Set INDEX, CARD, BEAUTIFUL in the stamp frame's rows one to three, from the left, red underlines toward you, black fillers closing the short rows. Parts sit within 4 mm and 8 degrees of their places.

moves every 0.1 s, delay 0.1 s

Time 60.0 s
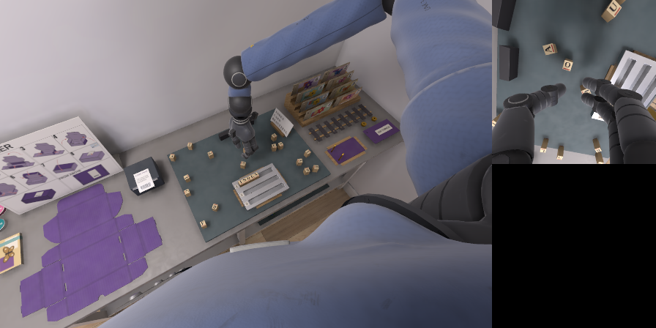C561 R494699382501600497567497426027t500475676i515524678m485524678e586557390 E481560

R466498550502510500500
R468500546502509501500e470503505
R472503541502508501500
R482505528502506501500
R490505514
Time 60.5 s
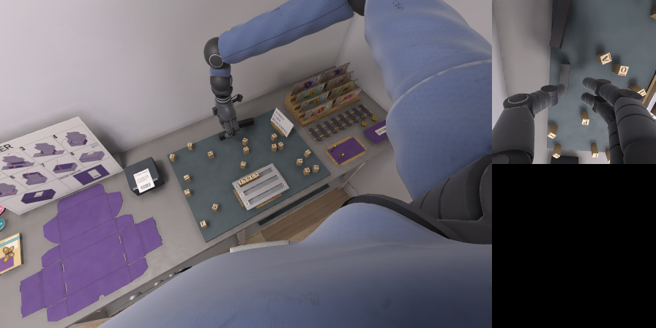C561 R478700407500600499553499415027t500475676i515524678m485524678e570558393 E481560

R496503504501501500500
R499501500501501500500
hold
hold
R499503499
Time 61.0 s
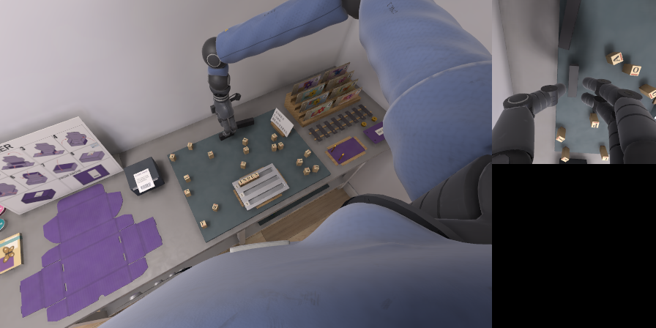C561 R476702409500600500551500414027t500475676i515524678m485524678e568560393 E481560

R499508499500501500500
R499513499
R499515500
R499515499
R500513499t500503500i500496500m500495500
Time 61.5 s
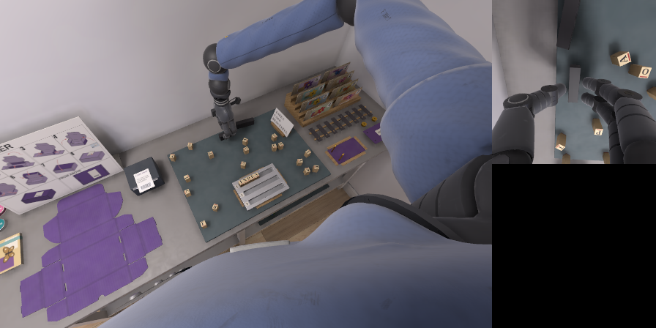C561 R476709410500600499551499414027t500475676i515524678m485524678e566564393 E481560

R500508498t500504500i500495500
R499503498m500495500
R499500499t500504501i500495500m500495500
Rt500504500i500495500m500495500
Rt500501500i500499500m500499500
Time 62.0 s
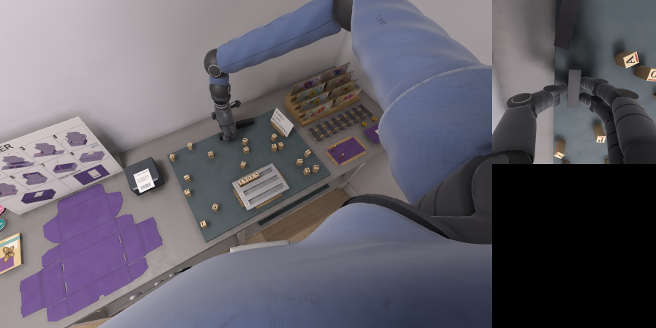C561 R476712410500600499551500414017t500479677i515519678m485519679e565567392 E481560

Rt500503499i500498499m500497499
R500498498t500506498i500496498m500495498
R502495496t500508497i500494498m500494498
R507489491
R517477480500501500500t500508497i500493498m500493498
R527466469e536480497
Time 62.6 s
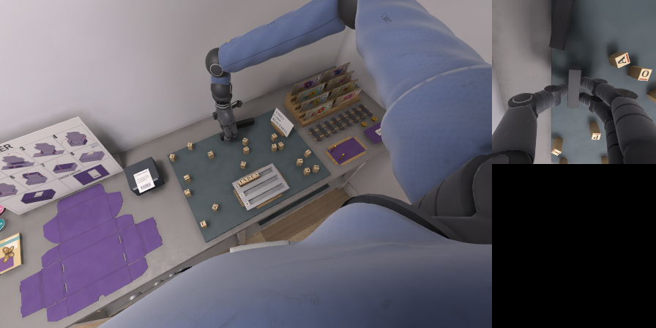C561 R479709407500600500550500414016t500480677i515518678m485518678e568566392 E481560

R536463459e542476495
R542468453
R545481450499501499500
R544491450
R544498450e541501486
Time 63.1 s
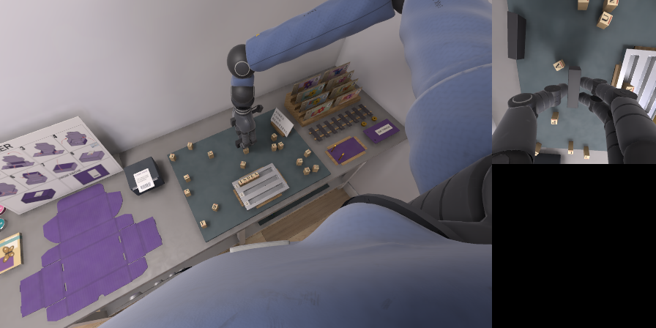C561 R499694384500600500549500413015t500480677i515518678m485518679e591556389 E481560

R543501452e539501485
R539507455
R531513462499501499500
R520519475
R510523487
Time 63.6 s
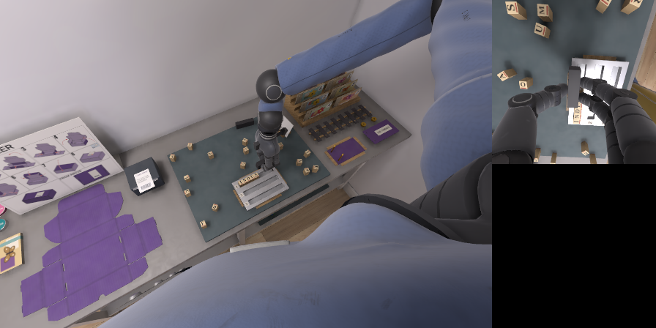C561 R519699362500600500548500412015t500480677i515518678m485518679e610559382 E481560

R503518495
R500510498
hold
hold
hold
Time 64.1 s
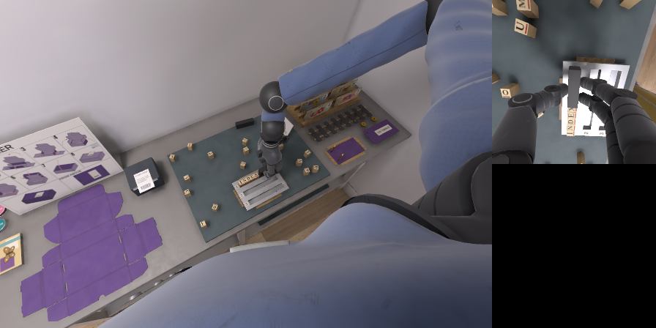C561 R521706360501600499548499412015t500480677i515518678m485518679e611565380 E481560

hold
R499499499
R497500498
R496501497500500501500e499500500
R496501496499500501500
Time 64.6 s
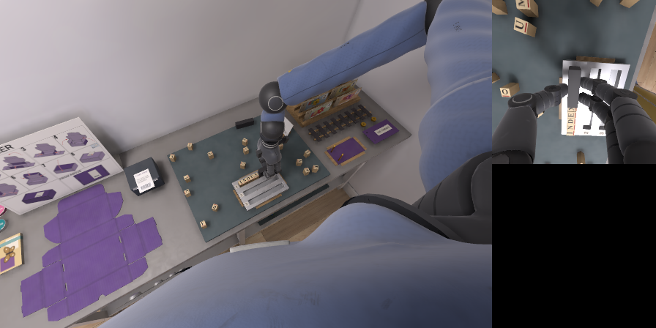C561 R520707360501600499548499412015t500480677i515518678m485518679e611565381 E481560

R498501497
R499501498
R499503499
R499504499
R500505499
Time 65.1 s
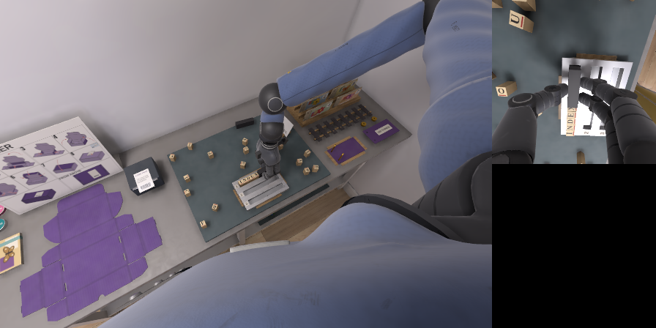C561 R520708359500600498548498412015t500480677i515518678m485518679e610565381 E481560

R500505499
R500504499
R499503498
hold
hold
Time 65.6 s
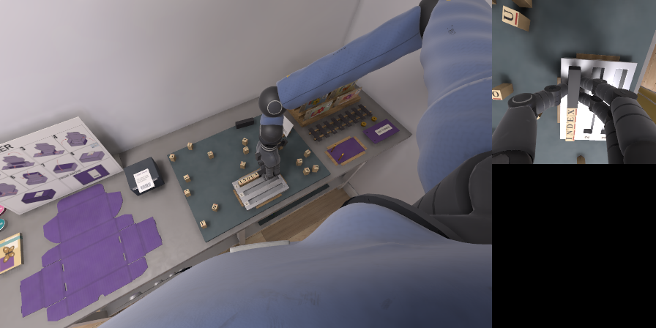C561 R520711359500600498548498412015t500480677i515518678m485518679e609567381 E481560

R500498499
hold
hold
Rt500506498i500495499m500495498
Rt500502499i500498499m500498499
Rt500499500i500501500m500501500
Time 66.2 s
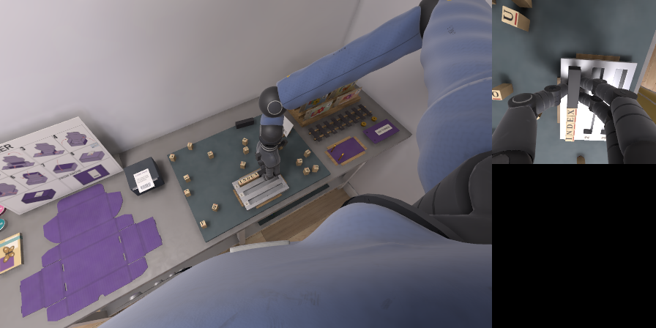C561 R520711359500600498548498412016t500480677i515518678m485518679e609567381 E481560

Rt500498500i500502500m500502500
Rt500497500i500503500m500503500
Ri500503500m500503500
Rm500504500
Rm500502500
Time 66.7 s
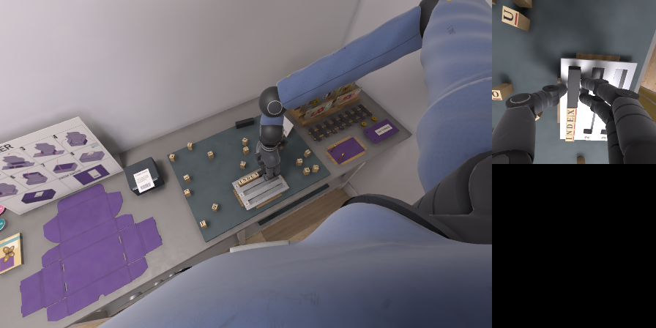C561 R520711359500600498548498412022t500476677i515521678m485521679e609567381 E481560

hold
R499498499
R499497499
R499493499
R497488498501501500500
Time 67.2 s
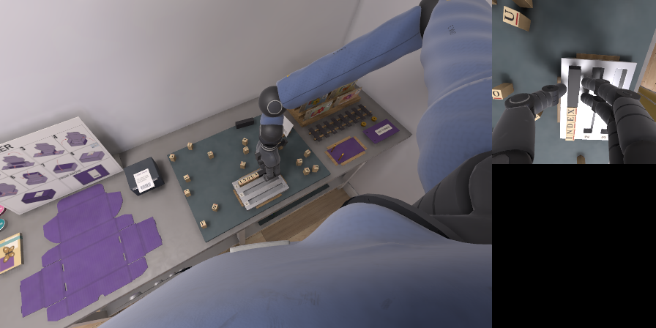C561 R520710359500600498548498412024t500476677i515522678m485523679e609567381 E481560

R489479495501505500500
R478472492500510500500
R463477487500516499500e465494515
R450486484500521499500e448501519
R442494481500524499500e439510518
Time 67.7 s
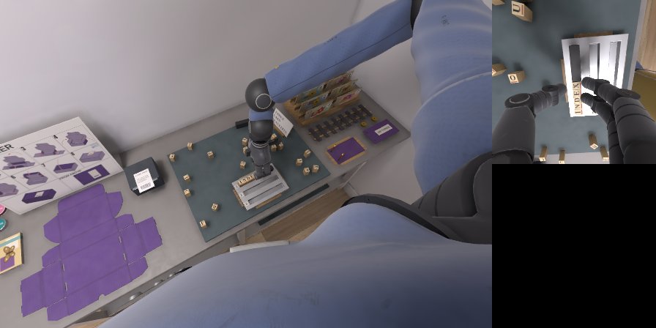C561 R508700356500600499531499405024t500476677i515522678m485523679e601564385 E481560

R442498480500525500500e438514513
R441499479500526500500e439514511
R442499480500526500500e439515507
R442498480501526500500e441515504
R442498480501526500500e441513501
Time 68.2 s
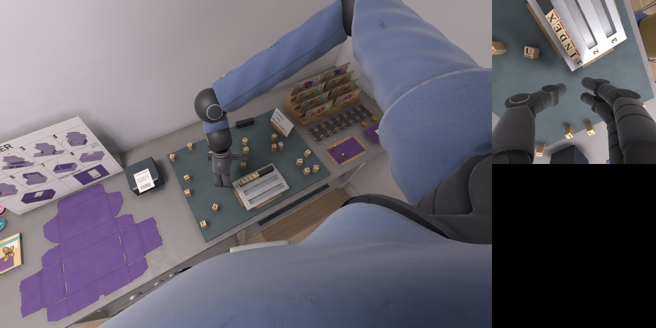C561 R474699345500600499479499402024t500476677i515522678m485523679e560571392 E481560

R442499479501526500500e442514498
R442500480501525500500e442510496
R448500482500523501500e443495495
R458502485500519501500e455493495
R473504491501512500500
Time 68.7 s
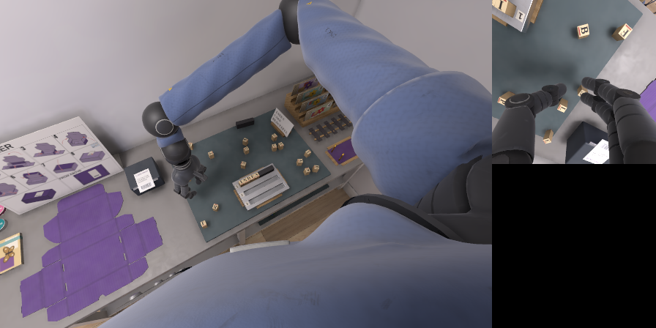C561 R446700335500600500439500421024t500476677i515522678m485523679e528573390 E481560

R487505494500506500500
R495503497
hold
hold
R498503501
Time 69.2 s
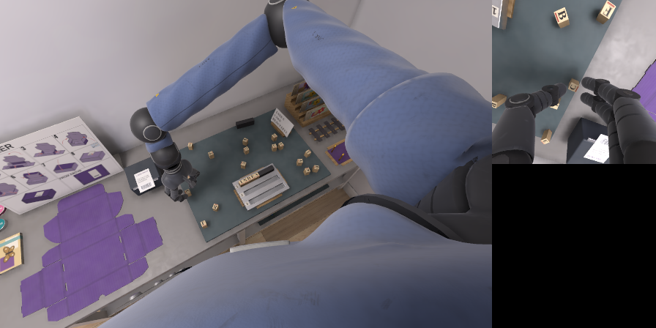C561 R442702334500600499435500424024t500476677i515522678m485523679e524575389 E481560

R497508502501501500500
R497514501
R498517500t500504500i500495500m500494500
R500517499t500505500i500494500
R500513499t500505500i500494500m500494500
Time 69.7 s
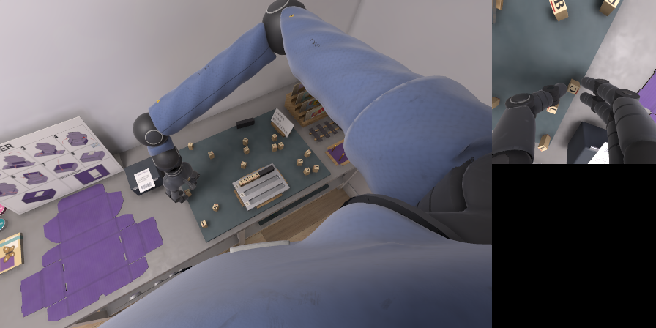C561 R441708335500600500434500425020t500478677i515520679m485520679e524579388 E481560

R500508499t500505500i500494500m500493500
R499504499t500501500i500494500m500498500
Ri500494500m500499499
Ri500494499
Rt500503499i500498499m500495499
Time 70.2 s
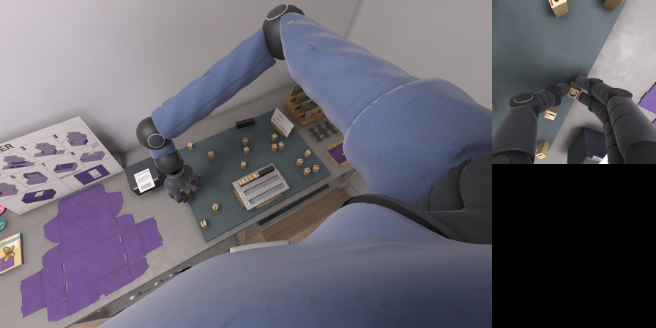C561 R441712335500600500434500425012t500480677i515511679m485517679e524582387 E481560

Rt500506498i500498498m500493498
R500498498t500507498i500498499m500493498
R503494498500498500500
R507489499500494500500m500493498
R518478500500486500500e516479508
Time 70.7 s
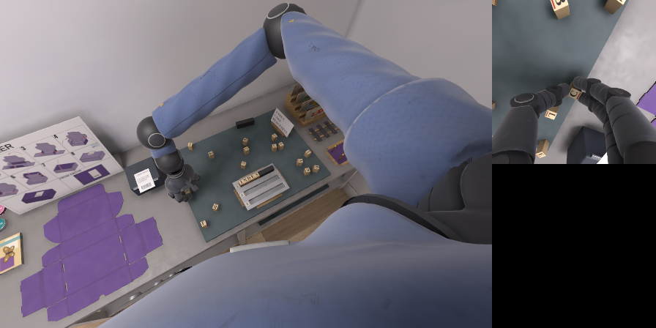C561 R443711335500600500436500423008t500482677i515508677m485517679e525582388 E481560

R530470501500477500500t500504498e526470511
R540471501500470500500e535467512
R546480501500465500500
R549489501500463499500
R549497501500462499500
